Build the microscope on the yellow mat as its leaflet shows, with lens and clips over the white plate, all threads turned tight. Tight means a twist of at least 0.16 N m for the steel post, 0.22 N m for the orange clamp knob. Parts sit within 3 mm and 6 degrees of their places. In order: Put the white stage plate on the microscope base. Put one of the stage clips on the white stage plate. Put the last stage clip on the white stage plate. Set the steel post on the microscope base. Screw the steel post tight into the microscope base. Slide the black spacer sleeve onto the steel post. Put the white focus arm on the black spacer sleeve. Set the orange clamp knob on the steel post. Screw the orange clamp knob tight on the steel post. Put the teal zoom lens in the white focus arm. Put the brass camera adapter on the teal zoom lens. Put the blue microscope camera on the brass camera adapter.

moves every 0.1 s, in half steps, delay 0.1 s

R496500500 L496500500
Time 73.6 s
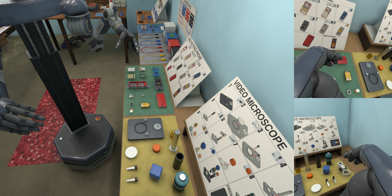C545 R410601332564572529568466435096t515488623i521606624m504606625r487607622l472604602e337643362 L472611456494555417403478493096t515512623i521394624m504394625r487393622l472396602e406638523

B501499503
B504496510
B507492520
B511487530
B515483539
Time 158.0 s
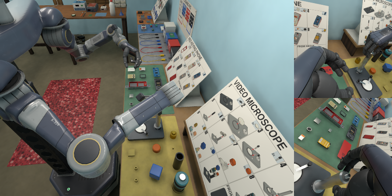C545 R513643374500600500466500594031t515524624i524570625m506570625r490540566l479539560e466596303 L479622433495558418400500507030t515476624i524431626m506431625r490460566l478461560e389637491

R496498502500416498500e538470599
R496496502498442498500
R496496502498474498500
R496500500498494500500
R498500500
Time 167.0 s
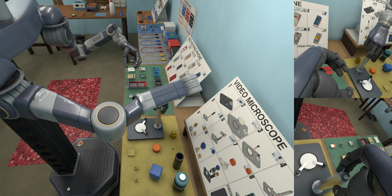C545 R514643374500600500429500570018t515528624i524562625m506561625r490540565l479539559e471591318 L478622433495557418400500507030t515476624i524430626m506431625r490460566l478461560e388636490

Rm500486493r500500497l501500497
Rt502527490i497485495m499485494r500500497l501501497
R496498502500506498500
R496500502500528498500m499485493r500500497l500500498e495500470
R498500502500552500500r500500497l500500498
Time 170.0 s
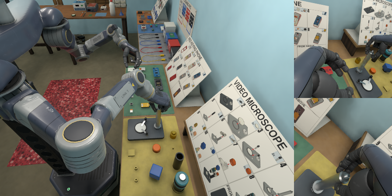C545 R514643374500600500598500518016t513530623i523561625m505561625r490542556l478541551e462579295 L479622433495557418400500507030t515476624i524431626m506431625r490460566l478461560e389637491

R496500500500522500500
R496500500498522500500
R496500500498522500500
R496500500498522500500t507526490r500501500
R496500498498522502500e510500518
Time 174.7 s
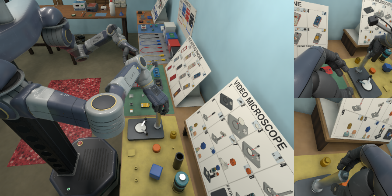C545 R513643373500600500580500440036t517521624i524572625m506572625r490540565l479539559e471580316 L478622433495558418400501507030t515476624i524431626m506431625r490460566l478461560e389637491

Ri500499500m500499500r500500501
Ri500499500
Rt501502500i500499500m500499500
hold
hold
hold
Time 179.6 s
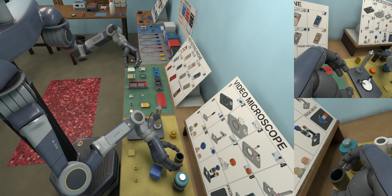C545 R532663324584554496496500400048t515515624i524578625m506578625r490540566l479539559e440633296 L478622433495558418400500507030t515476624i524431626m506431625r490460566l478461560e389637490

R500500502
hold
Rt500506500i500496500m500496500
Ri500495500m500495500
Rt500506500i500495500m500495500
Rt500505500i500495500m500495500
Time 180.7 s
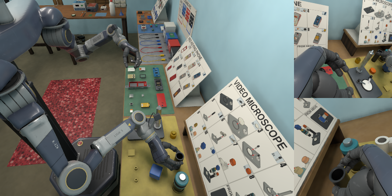C545 R532663324584554497496500400032t515522625i524569625m506570625r490540566l479539559e439633296 L478622433495557418400500507030t515476624i524431626m506431625r490460566l478461560e389637490

Rt502521495i499493498m500491498r500500497
Rt502519495l501500497
Ri499491498m499491497r500500497
Rm499490497r500500497l501501498
Rt501516496l500500498
Rr500500497l500500498
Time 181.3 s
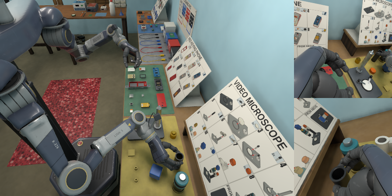C545 R532663324584554497496500400029t515525624i524569625m506570625r490540561l479540555e439633296 L478622433495557418400500507030t515476624i524431626m506431625r490460566l478461560e389637490

R498498502
R498486502m500491497r500500497l500501498e498506506
R498472502e492514510
R496460502e492514510
R494448506500498500500t502518495m500490497r500501498l500501498e496508508
R490434518500490500500t502520494i499490497m500489496
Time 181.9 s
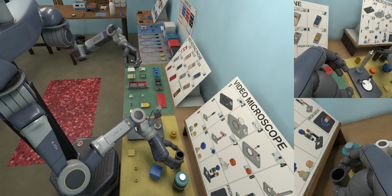C545 R532656324584554497496500400029t515525624i524569625m506569625r490540558l479540553e437636298 L478622433495557418400500507030t515476624i524431626m506431625r490460566l478461560e389637490

R483428534500480500500
R477424552498472498500r499502499l500501499
R473424564498464498500i499491498e506480480
R471426570500460500500e508476476
R471426572500458500500e512474480
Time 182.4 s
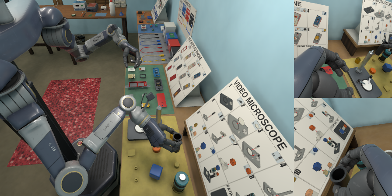C545 R526635339581554521525500403029t515525624i524568625m507569625r490542556l478542551e439632294 L478622433495557418400500507030t515476624i524431626m506431625r490460566l478461560e389637490

R473426572500458500500e516474484
R473426572500460500500e520472488
R471430574500460498500e522470492
R471438576500458498500e522470494
R469458577500460500500e518480500
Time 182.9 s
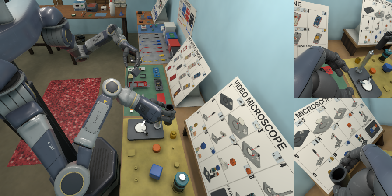C545 R518615360567554550560500420029t515525624i524568625m507569625r490542556l478542551e445624292 L478622433495557418400500507030t515476624i524431626m506431625r490460566l478461560e389637490

R471480576500466500500e514490506
R477494560500476500500e508496504
R485498538500484500500
R492500518
hold
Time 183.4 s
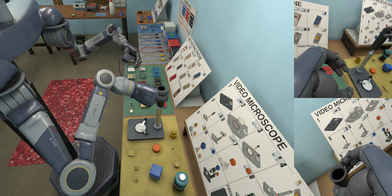C545 R513613373556555563575500434029t515525624i524568625m507569625r490542556l478542551e448622294 L479622433495557418400500507030t515476624i524431626m506431625r490460566l478461560e389637490

R496500502
hold
hold
R498506502498500502500
R498514502496500506500
R498520502
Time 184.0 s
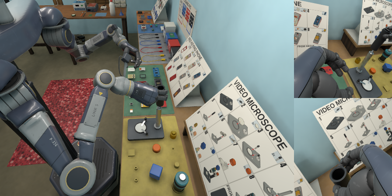C545 R513614373555556562575500434029t515525624i524568625m507569625r490542556l478542551e448622294 L478622433495557418400500507030t515476624i524431626m506431625r490460566l478461560e389637490

R498520502498500502500
R498520502
R498522502
R498530502e482512492
R498536502e478514490
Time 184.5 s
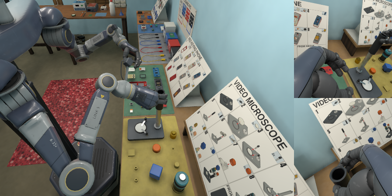C545 R513621373554558561575501434029t515525624i524568625m507569625r490542556l478542551e445626293 L478622433495557418400500507030t515476624i524431626m506431625r490460566l478461560e389637490

R496546502e470522491
R496556502e466528493
R498560502e466528493
R498560502e466524495
R496558502e468522497
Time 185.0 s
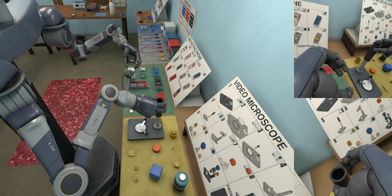C545 R513636373554557562575501434029t515525624i524568625m507569625r490542556l478542551e437632292 L478622433495557418400500507030t515476624i524430626m506431625r490460566l478461560e389637490

R496560502e470520497
R498560502
R498556502
R498544502
R496532502e490504498
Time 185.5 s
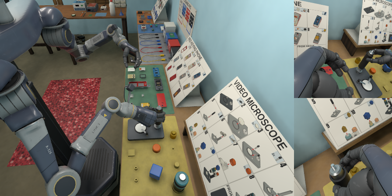C545 R513651373554557562575501434029t515525624i524568625m507569625r490542556l478542551e429638293 L478622433495557418400500507030t515476624i524431626m506431625r490460566l478461560e389637490

R496522500
R498516502
R498508502
hold
hold
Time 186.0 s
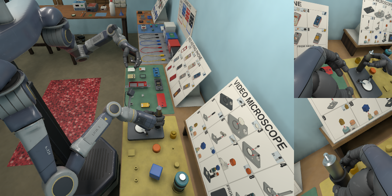C545 R513655373554557562575501434029t515525624i524568625m507569625r490542556l478542551e428639293 L478622433495557418400501507030t515476624i524431626m506431625r490460566l478461560e389637490

Rt502515497i499493499m499491497r500501500
Rt500505499i499498499m500497499r500501500
Rt500499500i500501500m500501500r500499500
Rt500498500i500502500m500502500r500499500
Rt500497500i500503500m500503500
Rt500496500i500504500m500504500
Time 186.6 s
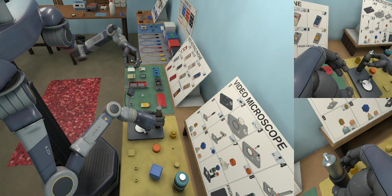C545 R513655373554558561575501434035t516522624i524571625m507572625r490542556l478542551e428639293 L478622433495557418400500507030t515476624i524431626m506431625r490460566l478461560e389637490

Rt500493500i500507500m500506500r500500503l500498504
Rt500495500r500499503l500499503
Rr500499507l501498506
Rl500500503
Rl500500503
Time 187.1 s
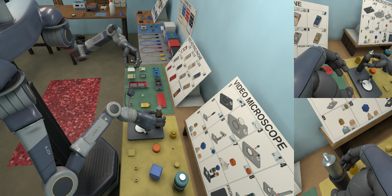C545 R513655373554558561575501434046t515516624i524577625m507577625r490541563l478540556e428639293 L478622433495557418400500507030t515476624i524431626m506431625r490460566l478461560e389637490

Rr500500502l500500502
Rr500500502
Rr500500502
Rl501500501
R496498500r500500501
R490492494
R482484486l500499501
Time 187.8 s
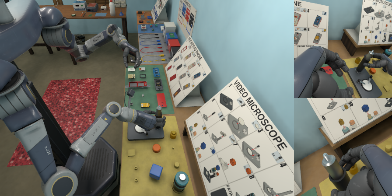C545 R513655372554557562575501434046t515516624i524577625m507577625r490541566l479540559e427639292 L479622433495557418400500507030t515476624i524431626m506431625r490460566l478461560e389637490

R472472472
R465464459498500502500t500496500i499504500m500505500e475480460
R465470439496506508500t500487500i499513500m500513500e477470454
R471484421492514516500e481466456
R484502408486520526500e493466464
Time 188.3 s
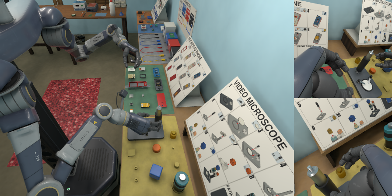C545 R505648358553563557571503430066t515507624i523588625m507588625r490541566l478539559e420633282 L478622433495557418400501507030t515476624i524431626m506431625r490460566l478461560e389637490

R494514402483524532500e502468472
R498518400481526534500e510468476
R498518398481528536500e512470480
R498518398481528536500e514470484
R498520398481528534500e516470486
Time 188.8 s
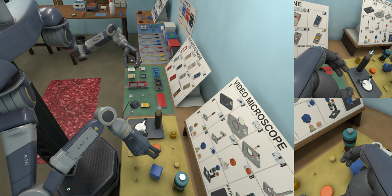C545 R504654325539587530547510412072t515503624i523590625m507590625r490541566l478539559e422625276 L478622433495557418400500507030t515476624i524431626m506431625r490460566l478461560e389637490

R500520398481528534500e520470486
R500520400481528534500e524470490
R500520400481526534500e526472494
R500520400481526534500e528472496
R500518406483526532500e528474498
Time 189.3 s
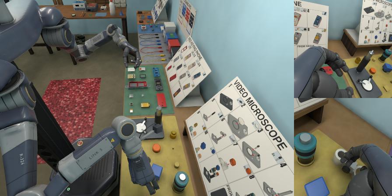C545 R503660296513599508520505402072t515503624i523590625m507590625r490541566l478539559e427617273 L478622433495557418400500507030t515476624i524431626m506431625r490460566l478461560e389637490

R499516416486522528500e530476503
R499512440488516520500
R499506464492510512500
R496502486
R496500498
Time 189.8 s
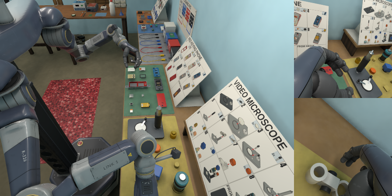C545 R503663284500600500509500400072t515503624i523590625m507590625r490541566l478539559e431614273 L479622433495557418400500507030t515476624i524431626m506431625r490460566l478461560e389637490

hold
hold
R498512502
R500526502
R500538500
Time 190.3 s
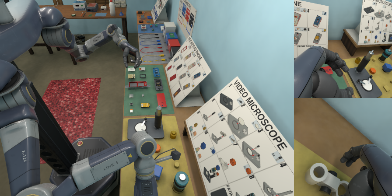C545 R503666284500600500509500400072t515503624i523590625m507590625r490541566l478539559e430615274 L478622433495557418400500507030t515476624i524431626m506431625r490460566l478461560e389637490

R498546500e504514510
R496542500
R498532502
R498522502
R498516502
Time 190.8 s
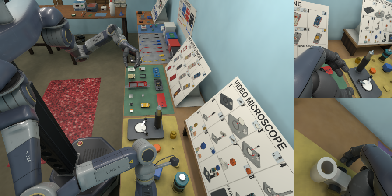C545 R503676283500600500509500400072t515503624i523590625m507590625r490541566l478539559e430619275 L478622433495557418400500507030t515476624i524431626m506431625r490460566l478461560e389637490

hold
hold
hold
Rt500506500i500494500m500495500
R498500502
Rt500506500m500495500
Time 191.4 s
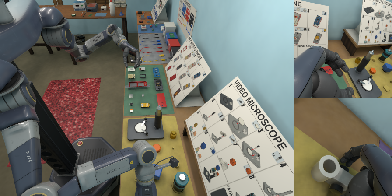C545 R503677283500600500509500400064t516507624i523586625m507587625r490541566l478539559e429619276 L478622433495557418400500507030t515476624i524431626m506431625r490460566l478461560e389637490

Rt499505500i500495500m500495500
Rt499505500i500495500m500495500
R496498502t500505500i500495500m500495500
Rt500504500i501495500m500495500
Rt500504500i500495500m500495500
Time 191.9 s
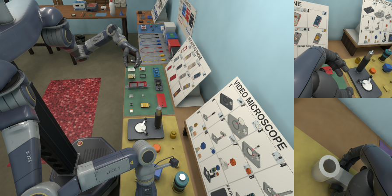C545 R503677283500600500509500400051t515513624i524579625m507580625r490541566l478539559e429619276 L478622433495557418400500507030t515476624i524431626m506431625r490460566l478461560e389637490

Rt500504500i500498500m500498500
Rt501517498i499493499m499493498r500500498l500500498
Rt502528494i499487498m499488497r500500497l501500497
Rt502532492i499485497m499486496
Rt503532492i499483497m500484496r500500497l501501497
Ri499482497r500500497
Rl501501498
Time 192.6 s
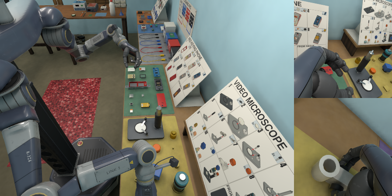C545 R503677284500600500509500400048t515516624i524579625m506579625r490541562l479540556e429619276 L478622433495557418400500507030t515476624i524431626m506431625r490460566l478461560e389637490

Rm499484496r500500497l500500498
hold
R498492502i498483497r500501497l500500498
R498480502
R498460510
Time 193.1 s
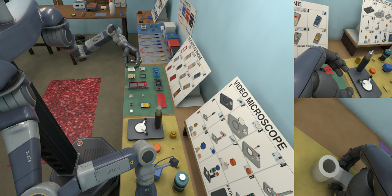C545 R503675283500600500509500400048t515515624i524578625m506578625r490541558l479540553e429619275 L479622433495557418400500507030t515476624i524431626m506431625r490460566l478461560e389637490

R498442526r500501498l500501499e524478500
R499432550e538474507
R499432574e550480521
R498436590500502500500e557482531
R498438594e566460529
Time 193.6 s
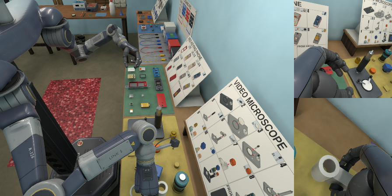C545 R503659299501600500509500400048t515515624i524578625m506578625r490542556l478541552e439614278 L478622433495557418400500507030t515476624i524431626m506431625r490460566l478461560e389637490

R498438592e574422525
R498438592e576394527
R498436592e571386539
R498436592e563396553
R498438592e555402563 Le510498502
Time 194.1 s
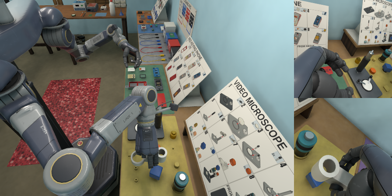C545 R503641326501600500509500400048t515515624i524578625m506578625r490542556l478541552e457588288 L479622433495557418400500507030t515476624i524430626m506431625r490460566l478461560e389637490

R498438592e545408569
R498438592e537420575
R500442594500502502500e531426585
R498454598e526440592
R498468604e522462594
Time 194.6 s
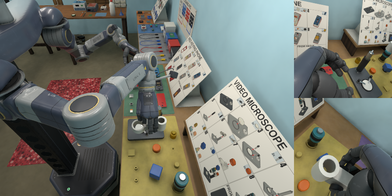C545 R504626352500600499507499400048t515515624i524578625m506578625r490542556l478541552e467566310 L478622433495557418400500507030t515476624i524431626m506431625r490460566l478461560e389637490

R498486604e516472596
R498500596e508472596
R499506578t502532492r499501499l500501499e501474580
R497504552e497480556
R498502528e497492530
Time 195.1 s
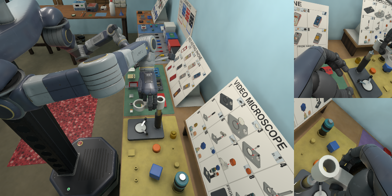C545 R504627372500600499507499400048t515515624i524578625m506578625r490543556l478542551e469558333 L479622434495557418400500507030t515476624i524431626m506431625r490460566l478461560e389637490

Re500500512
R498498502
hold
hold
R496506502502500498500
R496516500
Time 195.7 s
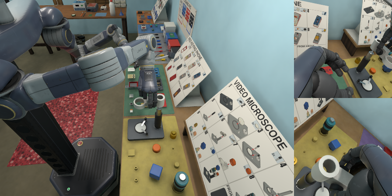C545 R504627373500600500508500400048t515515624i524578625m506578625r490543556l478542551e469558334 L478622433495557418400500507030t515476624i524431626m506431625r490460566l478461560e389637490

R498520500502498498500
R498520500
R496520502
R496522502
R496530502
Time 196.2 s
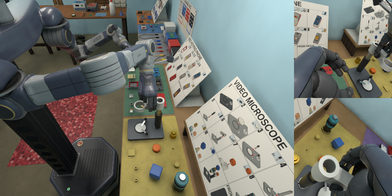C545 R504633373501600501508501400048t515515624i524578625m506578625r490543556l478542551e470561333 L478622433495557418400500507030t515476624i524431626m506431625r490460566l478461560e389637490

R498538502e506520508
R498538502
R498530502
R496520502
R496514502
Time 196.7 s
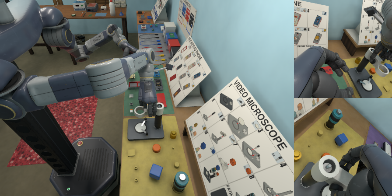C545 R504643373501600501508501400048t515515624i524578625m506578625r490543556l478542551e471566334 L479622433495557418400500507030t515476624i524431626m506431625r490460566l478461560e389637490

R496508502
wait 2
Rt501525495i499487498m500488497
Rt500508499i500496499m500496499
Rt500499500i500501500m500501500
R498500502t500498500i500502500m500502500
Rt500497500i500503500m500503500
